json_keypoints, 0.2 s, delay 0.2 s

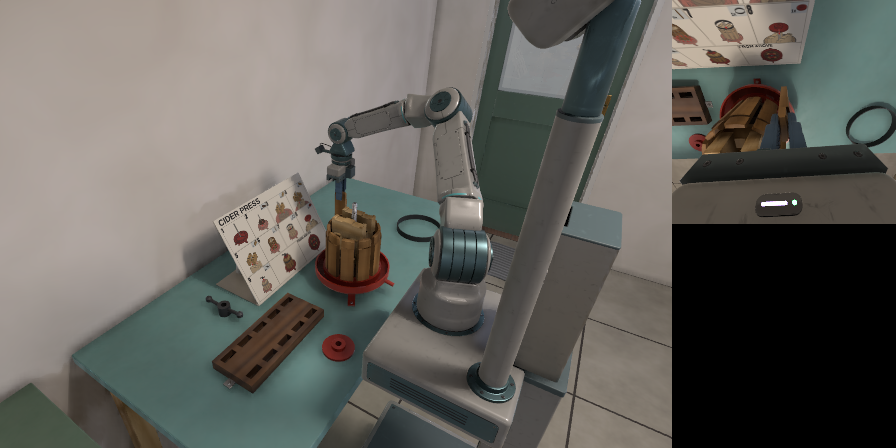R 543 -305 257, 0 0 -100, 4 -100 0, 11. Base. Camera -82 738 894, 45 -72 -53, -85 -53 1
{"arm": {"points": [543.0, -305.3, 376.7, 542.6, -289.4, 256.7, 543.9, -320.5, 256.6]}, "base": [0.0, 0.0, 0.000]}

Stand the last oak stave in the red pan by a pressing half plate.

{"arm": {"points": [471.3, -302.7, 369.6, 467.8, -292.6, 249.7, 473.6, -311.8, 249.6]}, "base": [0.0, -0.1, 0.000]}
